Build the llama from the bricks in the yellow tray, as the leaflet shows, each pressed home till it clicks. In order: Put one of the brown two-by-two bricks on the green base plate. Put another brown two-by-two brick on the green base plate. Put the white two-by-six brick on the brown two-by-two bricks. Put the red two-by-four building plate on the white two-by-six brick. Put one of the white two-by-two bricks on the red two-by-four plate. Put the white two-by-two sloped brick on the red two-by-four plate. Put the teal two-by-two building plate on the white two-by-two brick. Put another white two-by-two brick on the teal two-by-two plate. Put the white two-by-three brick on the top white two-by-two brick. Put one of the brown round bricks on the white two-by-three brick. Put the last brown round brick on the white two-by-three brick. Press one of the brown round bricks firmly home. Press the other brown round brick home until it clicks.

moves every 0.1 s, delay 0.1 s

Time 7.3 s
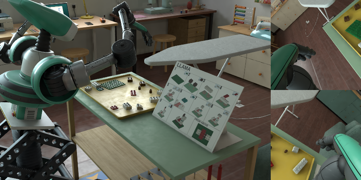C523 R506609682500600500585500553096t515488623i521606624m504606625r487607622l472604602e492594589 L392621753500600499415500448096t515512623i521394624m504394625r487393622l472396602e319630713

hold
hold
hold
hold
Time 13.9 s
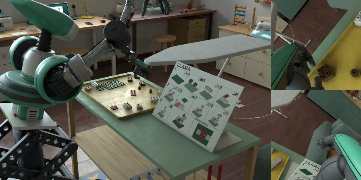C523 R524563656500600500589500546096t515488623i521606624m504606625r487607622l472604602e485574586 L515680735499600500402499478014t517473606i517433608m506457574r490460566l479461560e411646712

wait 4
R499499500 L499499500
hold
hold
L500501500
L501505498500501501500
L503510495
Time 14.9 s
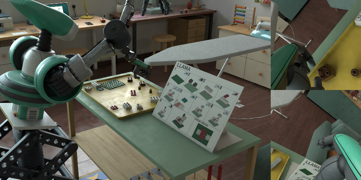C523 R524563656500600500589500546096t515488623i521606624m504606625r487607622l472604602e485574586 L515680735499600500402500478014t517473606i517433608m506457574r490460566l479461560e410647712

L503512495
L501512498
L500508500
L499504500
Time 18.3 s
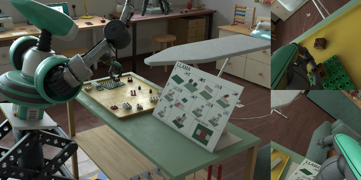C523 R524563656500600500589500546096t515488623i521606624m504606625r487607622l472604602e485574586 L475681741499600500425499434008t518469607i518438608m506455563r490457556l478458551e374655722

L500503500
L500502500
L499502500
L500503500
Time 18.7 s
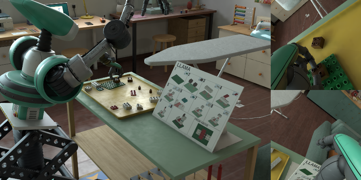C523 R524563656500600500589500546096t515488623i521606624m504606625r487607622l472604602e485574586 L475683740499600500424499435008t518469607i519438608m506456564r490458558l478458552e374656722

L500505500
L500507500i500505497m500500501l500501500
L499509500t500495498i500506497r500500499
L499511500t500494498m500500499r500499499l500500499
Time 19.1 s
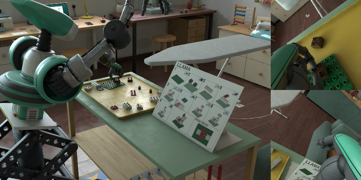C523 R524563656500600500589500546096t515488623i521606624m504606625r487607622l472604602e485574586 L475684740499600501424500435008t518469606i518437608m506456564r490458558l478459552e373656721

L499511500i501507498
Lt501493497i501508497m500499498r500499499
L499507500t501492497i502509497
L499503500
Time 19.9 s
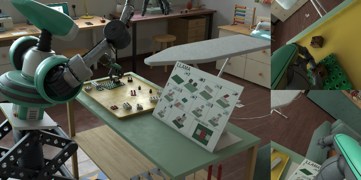C523 R524563656500600500589500546096t515488623i521606624m504606625r487607622l472604602e485574586 L475684740499600500424499435008t518469607i519438608m506455563r490457556l478459551e373656721

Lt500495498i500505498
Lt500496498i500504498m500500501
Lm500501501r500500501
Lt500498499i500502499m500500501
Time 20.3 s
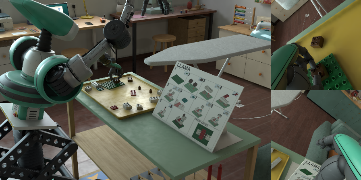C523 R524563656500600500589500546096t515488623i521606624m504606625r487607622l472604602e485574586 L475684740499600500424499435008t517469607i518438608m506455563r490457556l478459551e373656721

Lt501500500i500501500m500500499r500500499
Lt500501500i500499500r500500499
Lt500502500i500498500
L500494500500501500500t500503500i500497500
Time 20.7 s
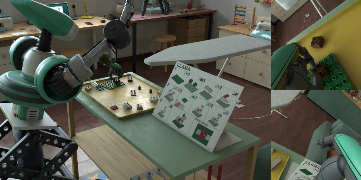C523 R524563656500600500589500546096t515488623i521606624m504606625r487607622l472604602e485574586 L475684740499600500424499435009t517470607i518438608m506455563r490457556l478459551e373656721

L502484501500502500500i500496500m500501505r500502503l500501503
L507481503500506500500m500502507r500502506
L513486506499512500500t500500499m500502507r500502506l501502504
L518494509499517500500t500500499m500500506r500500502l501501504
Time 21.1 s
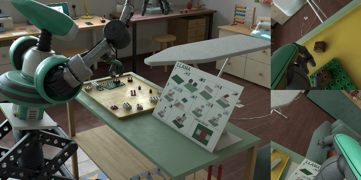C523 R524563656500600500589500546096t515488623i521606624m504606625r487607622l472604602e485574586 L476679741499600500422499438013t517473607i518434608m506456567r490459559l478460554e375655722

L520499511500518500500m500499504r500500502l501501504
L520502511500518500500m500499503r500500502l500500503
L520503510500518500500
L520503510500519500500r500500502l500500501
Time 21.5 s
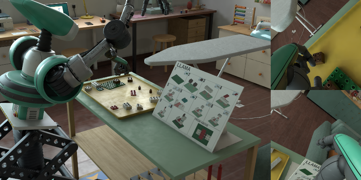C523 R524563656500600500589500546096t515488623i521606624m504606625r487607622l472604602e485574586 L485678746498600500408498461013t518473606i518433608m506456574r490460564l478461559e382652723

L520504510500519499500r500500502
L520504511499518499500
L519504511500517500500
L515502508500514500500
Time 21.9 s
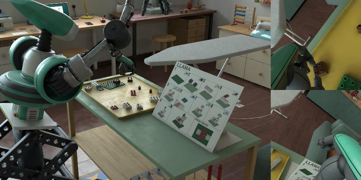C523 R524563656500600500589500546096t515488623i521606624m504606625r487607622l472604602e485574586 L493680750498600499401498487013t518473606i518433608m506456574r490460566l478461559e391650721

L508501503
hold
hold
hold
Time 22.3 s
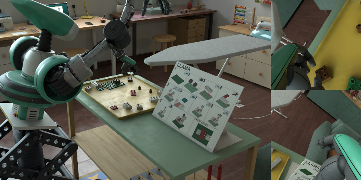C523 R524563656500600500589500546096t515488623i521606624m504606625r487607622l472604602e485574586 L496680751498600500400498496013t517473606i518433608m506456574r490460566l478461559e397647720

L500505501
L500510501
L500513501
L500512500
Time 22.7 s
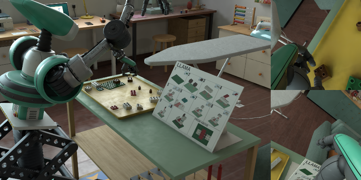C523 R524563656500600500589500546096t515488623i521606624m504606625r487607622l472604602e485574586 L496683751498600500400498496013t517473606i518433608m506456574r490460566l478461559e397647720

L500508500
hold
L500500500
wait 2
Lt500495500i500505500
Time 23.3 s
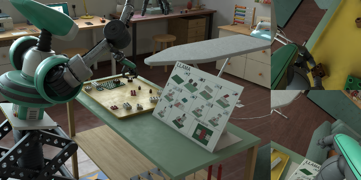C523 R524563656500600500589500546096t515488623i521606624m504606625r487607622l472604602e485574586 L496686751498600500400498496013t517473606i518433608m506456574r490460566l478461559e397649719

hold
Lt500497500i500503500
Lt500498498i500503498
Lt500495497i501506497m500500497r500500497l501499498
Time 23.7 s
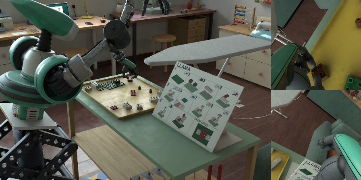C523 R524563656500600500589500546096t515488623i521606624m504606625r487607622l472604602e485574586 L496686751498600500400498496011t517471607i517435609m506456574r490460566l478461559e397649719

hold
L499499500t501494498i501505498m500500497r500500497l501500497
L499497500i501506498m500500497r500500497l500500498
L500491500t501493497i501507497m500500497l500500498
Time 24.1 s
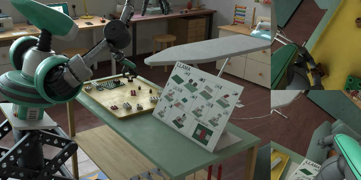C523 R524563656500600500589500546096t515488623i521606624m504606625r487607622l472604602e485574586 L496686751498600500400498496008t517469606i518437607m506456571r490460563l479460557e397649719

L500483499501501500500t500493497i501508497m500500497r500500497l500500498
L496478497501506500500t500492497m500500497l500499498
L489477492500512500500m500500497r500499497l500499498
L481481487499517500500
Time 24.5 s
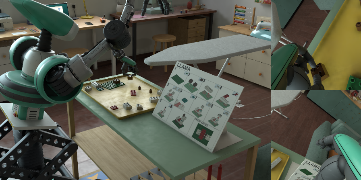C523 R524563656500600500589500546096t515488623i521606624m504606625r487607622l472604602e485574586 L496680751498600501400498499007t518469606i518438608m506456567r490460559l479460554e397647720

L476488484499519500500m500500497r500499498l500499498
L473495482499519500500e478503507
L472498481499518500500
L472500481499518501500m500499499r499499499l500500499
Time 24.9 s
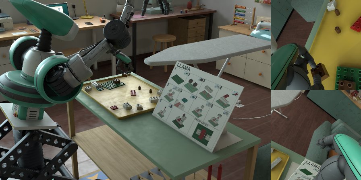C523 R524563656500600500589500546096t515488623i521606624m504606625r487607622l472604602e485574586 L487675745499600501403499523007t518469607i518438608m506456563r490459557l478459552e390647723

L472500481499519501500
L472501481499519501500
L472501481499519501500
L473503481499519501500
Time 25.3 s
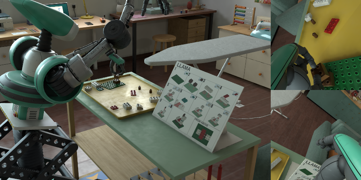C523 R524563656500600500589500546096t515488623i521606624m504606625r487607622l472604602e485574586 L476675738499600501412499547008t518469607i518438608m506455562r490458556l478459551e381649725

L473505481499519501500
L478510485499517500500
L486515490499514500500
L493515495499510501500
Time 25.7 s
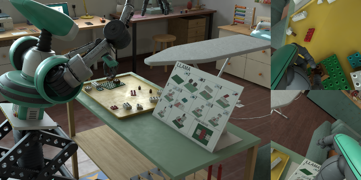C523 R524563656500600500589500546096t515488623i521606624m504606625r487607622l472604602e485574586 L465677731499600501426499568008t518469607i518438608m506455562r490458556l478459551e374651725

hold
hold
L500500500
hold
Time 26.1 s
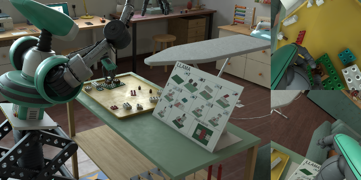C523 R524563656500600500589500546096t515488623i521606624m504606625r487607622l472604602e485574586 L464681730499600500433499574008t518469607i518438608m506455562r490458556l478459551e374652724

L500501500499501499500
L500503499498503496500
L500504499498504496500
L500504499
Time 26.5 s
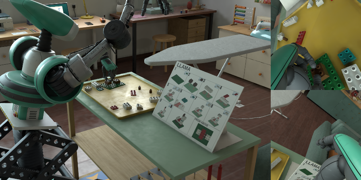C523 R524563656500600500589500546096t515488623i521606624m504606625r487607622l472604602e485574586 L464681730501600499434501575008t518469607i518438608m506455562r490458556l478459551e374652724

L500502500
L500502500
L500503500
L500504500
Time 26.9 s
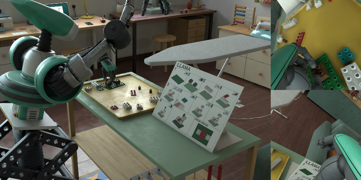C523 R524563656500600500589500546096t515488623i521606624m504606625r487607622l472604602e485574586 L464683730502600498436503576008t518469607i518438608m506455562r490458556l478459551e374653724

L500505500
L500508500
L500510500
L500512500
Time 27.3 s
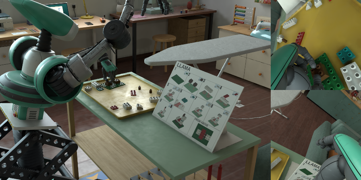C523 R524563656500600500589500546096t515488623i521606624m504606625r487607622l472604602e485574586 L464683730503600498436503576008t518469606i518437608m506455562r490458556l478459551e374653723

L500510500
L500510500
L500508500
L500504499
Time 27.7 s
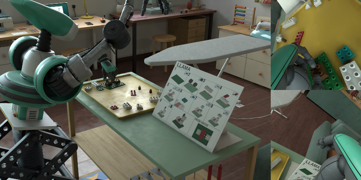C523 R524563656500600500589500546096t515488623i521606624m504606625r487607622l472604602e485574586 L464684730503600498436503576008t518469605i518437607m506455562r490458556l478459551e374653723

L500501499
L500498499
L500497500
hold
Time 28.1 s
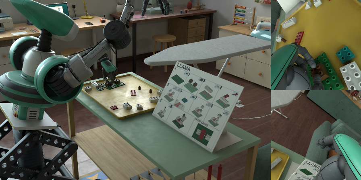C523 R524563656500600500589500546096t515488623i521606624m504606625r487607622l472604602e485574586 L464684730502600498436503576008t518469606i518437608m506455562r490458556l478459551e374653723

hold
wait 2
Lt501496498i501504498
L500500499t500500499i500501500
Lt500501500i500499500
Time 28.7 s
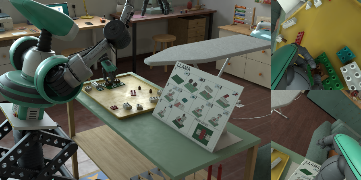C523 R524563656500600500589500546096t515488623i521606624m504606625r487607622l472604602e485574586 L464684730502600498436503576008t518469606i518438608m506455562r490458556l478459551e374653723

L500497499t500502500i500498500
L503487498t500503501i500497500
L508478494501499500500t499503500i499496500m500501504r500500503l500500502
L523479483501497501500m500501506r500501504l500501503
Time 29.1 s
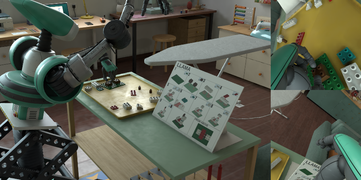C523 R524563656500600500589500546096t515488623i521606624m504606625r487607622l472604602e485574586 L464682729502600498436503576011t518471607i518436608m506455562r490458556l478459551e374653724

L537487472501495502500i500499500m500500507r501503505l501503504
L546494465501494502500m500500506r500501505l501502505
L548498464502493502500m500500505r500500504l500500503
L548499465502493502500m500500504r500499503l500499503
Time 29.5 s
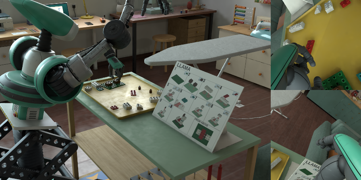C523 R524563656500600500589500546096t515488623i521606624m504606625r487607622l472604602e485574586 L477676720500600500431500573014t517473606i517433608m506456570r490460562l478461556e386652722

L548499465502494502500m500500502r500500502l501500502
L548499465502494501500r500500502e540492484
L548499464502494501500
L548499464502493501500l500500501
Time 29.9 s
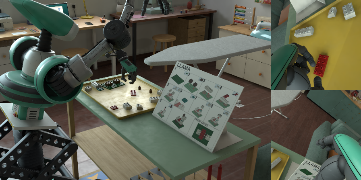C523 R524563656500600500589500546096t515488623i521606624m504606625r487607622l472604602e485574586 L496676705496600502425496566013t517473606i517433608m506456574r490460565l479461559e403650716

L548499464502493502500
L547499465502493502500
L546499466502494501500
L539500471502495500500
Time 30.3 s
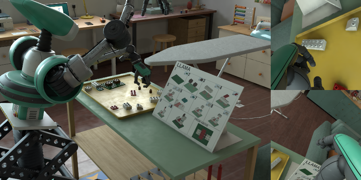C523 R524563656500600500589500546096t515488623i521606624m504606625r487607622l472604602e485574586 L515675690492600504420491559013t517473606i517433608m506456574r490459566l479461560e420644705

L530500478502496500500
L516500488
hold
L500500500
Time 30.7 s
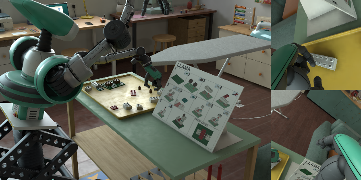C523 R524563656500600500589500546096t515488623i521606624m504606625r487607622l472604602e485574586 L527675681491599506417489554013t517473606i517433608m506456574r490459566l479461560e431637693

hold
L502502499
L508513495
L514523490e510492486
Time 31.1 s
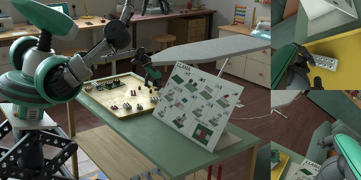C523 R524563656500600500589500546096t515488623i521606624m504606625r487607622l472604602e485574586 L528675681491599506417489554013t517473606i517433608m506456574r490459566l479461560e431637693

L511523492e508493489
L506515498500500499500e503497496
L501508500e499500500
L498504500e497501504
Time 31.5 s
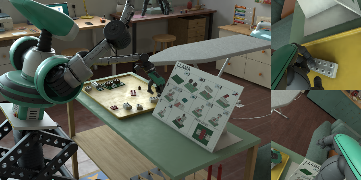C523 R524563656500600500589500546096t515488623i521606624m504606625r487607622l472604602e485574586 L532683678491599506417489554013t517473606i517433608m506456574r490459566l479461560e434635689

L491501501
L484501501
L479501503
L478501502
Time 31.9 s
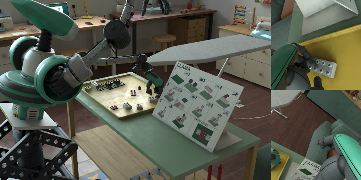C523 R524563656500600500589500546096t515488623i521606624m504606625r487607622l472604602e485574586 L529684678492599506417490554013t517473606i517433608m506456574r490459566l479461560e430638693

L478501502
L478501502
L478501502i499500499
L478501502
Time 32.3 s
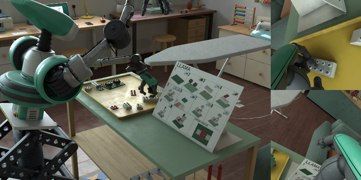C523 R524563656500600500589500546096t515488623i521606624m504606625r487607622l472604602e485574586 L520684679493600506417491555013t517473606i517433608m506456574r490459566l479461560e423644702

L478500502
L478500502
L479500502i500500501
L479500502
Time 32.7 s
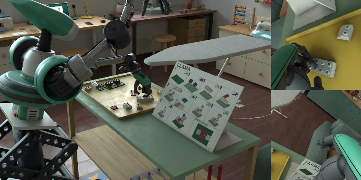C523 R524563656500600500589500546096t515488623i521606624m504606625r487607622l472604602e485574586 L511685680492600506417490555013t517473606i517433607m506456574r490459566l479461560e415647708

L479500502
L480500501
L487500501
L495498501
